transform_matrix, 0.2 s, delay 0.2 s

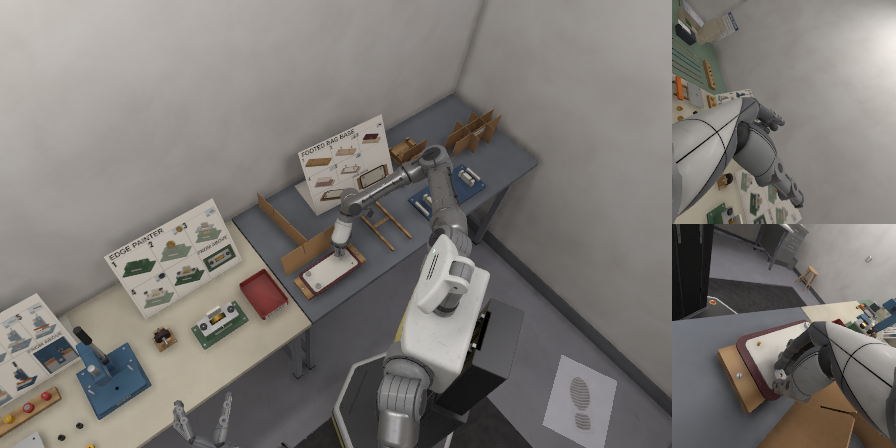R 453 -335 46, 0 -2 -100, -4 100 -2, 13, tips 16 35 134, 26 64 135, 7 65 135, -11 45 61. L 507 451 488, 56 -81 17, -82 -57 2, 104, tips 9 10 133, 25 -112 135, 7 -113 135, -11 -113 131. Base. Camera 146 596 1735, 19 -51 -84, -91 -41 4
right matrix: -0.999 -0.042 -0.003 0.453 -0.042 0.999 -0.016 -0.335 0.004 -0.015 -1.000 0.046; gripper: 0.013; thumb: 0.016 0.035 0.134; index: 0.026 0.064 0.135; middle: 0.007 0.065 0.135; ring: -0.011 0.045 0.061
left matrix: -0.083 -0.821 0.565 0.507 0.154 -0.570 -0.807 0.451 0.985 0.020 0.174 0.488; gripper: 0.104; thumb: 0.009 0.010 0.133; index: 0.025 -0.112 0.135; middle: 0.007 -0.113 0.135; ring: -0.011 -0.113 0.131
base: 0.000 0.000 0.000

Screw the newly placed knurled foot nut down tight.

right matrix: -0.790 0.613 0.001 0.452 0.613 0.790 -0.002 -0.333 -0.002 -0.001 -1.000 0.046; gripper: 0.000; thumb: 0.016 0.045 0.131; index: 0.025 0.058 0.133; middle: 0.007 0.060 0.133; ring: -0.011 0.046 0.060
left matrix: -0.083 -0.821 0.565 0.508 0.154 -0.571 -0.807 0.451 0.985 0.020 0.173 0.488
